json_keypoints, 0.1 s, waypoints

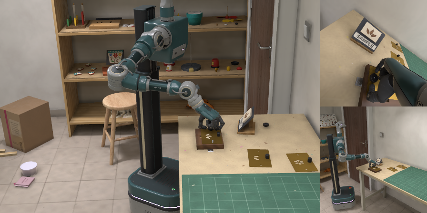R 491 -356 22, -1 1 -100, 96 26 -1, 22, tips 15 21 106, 17 73 107, 7 43 71, -10 41 61, -22 40 55. Base. Camera 1340 -2020 960, -51 76 -40, 84 54 -4
{"arm": {"points": [492.4, -356.3, 142.5, 470.8, -361.2, 22.6, 511.6, -350.1, 22.3], "thumb": [15.3, 20.8, 106.1], "index": [16.5, 73.5, 107.0], "middle": [6.6, 42.7, 70.5], "ring": [-10.0, 41.1, 60.7], "little": [-22.0, 40.0, 55.0]}, "base": [0.0, 0.0, 0.000]}

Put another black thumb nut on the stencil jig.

{"arm": {"points": [492.1, -355.4, 142.6, 471.1, -360.6, 22.8, 511.3, -349.5, 22.5], "thumb": [15.5, 21.0, 106.1], "index": [15.9, 72.4, 107.3], "middle": [6.6, 43.8, 73.7], "ring": [-9.9, 39.3, 64.3], "little": [-21.0, 39.6, 55.9]}, "base": [0.1, -0.1, -0.001]}
